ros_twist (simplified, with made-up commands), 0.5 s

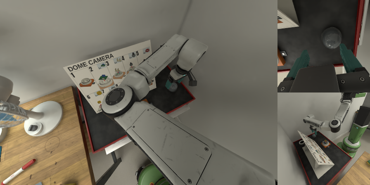R 752 -78 94, -1 0 -100, 31 -95 0, 76. Base. Head -11 64. Camera 503 183 571, 43 -8 -90, -19 -98 0

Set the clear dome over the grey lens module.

twist: {linear: {x: 0.019, y: -0.040, z: -0.027}, angular: {x: 0.00, y: 0.00, z: 0.00}}
gripper: {position: 0.076}
cmd_vel: {linear: {x: 0.000, y: 0.000}, angular: {z: 0.000}}
head: {pan: 0.00, tilt: 0.00}
